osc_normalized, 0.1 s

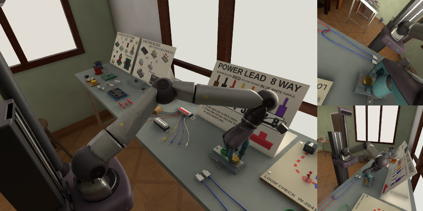R 527 -184 49, 0 0 -100, -99 17 0, 11, tips 17 29 124, 16 65 126, 7 45 63, -10 43 56, -22 42 51. Base. Camera 70 -522 650, 38 75 -53, 85 -51 -12

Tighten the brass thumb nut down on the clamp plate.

[-0.001, 0.000, 0.007, -0.001, 0.000, 0.027, 1.00, -0.006, -0.037, 0.011, -0.005, 0.041, 0.013, 0.000, 0.000, 0.000, 0.000, 0.000, 0.000, 0.000, 0.000, 0.000, 0.000, 0.000, 0.000]
